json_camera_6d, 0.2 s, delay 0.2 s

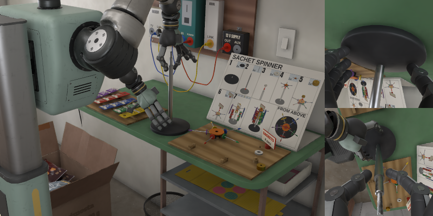R 32 -160 1548, 1 93 38, 80 -23 55, 23, tips 0 -21 145, 23 102 129, 0 19 146, -23 103 129. L 6 46 1626, 61 76 23, -2 -27 96, 95, tips 0 58 145, 23 -55 146, 0 -55 147, -23 -55 147. Base. Camera 682, 0 -93 -37
{"right": {"position": [0.032, -0.160, 1.548], "rotation": [-0.595, -0.299, 0.746, 0.804, -0.229, 0.549], "gripper": 0.023, "thumb": [0.000, -0.021, 0.145], "index": [0.023, 0.102, 0.129], "middle": [0.000, 0.019, 0.146], "ring": [-0.023, 0.103, 0.129]}, "left": {"position": [0.006, 0.046, 1.626], "rotation": [-0.795, 0.587, 0.151, -0.018, -0.271, 0.962], "gripper": 0.095, "thumb": [0.000, 0.058, 0.145], "index": [0.023, -0.055, 0.146], "middle": [0.000, -0.055, 0.147], "ring": [-0.023, -0.055, 0.147]}, "base": [0.000, 0.000, 0.000]}

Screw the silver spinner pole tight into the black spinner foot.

{"right": {"position": [0.033, -0.160, 1.549], "rotation": [-0.454, -0.334, 0.826, 0.891, -0.173, 0.420], "gripper": 0.015, "thumb": [0.000, -0.017, 0.144], "index": [0.023, 0.103, 0.129], "middle": [0.000, 0.015, 0.145], "ring": [-0.023, 0.103, 0.129]}, "left": {"position": [0.005, 0.053, 1.629], "rotation": [-0.801, 0.583, 0.137, -0.012, -0.244, 0.970], "gripper": 0.094, "thumb": [0.000, 0.056, 0.146], "index": [0.023, -0.055, 0.146], "middle": [0.000, -0.056, 0.147], "ring": [-0.023, -0.056, 0.147]}, "base": [0.000, 0.000, 0.000]}
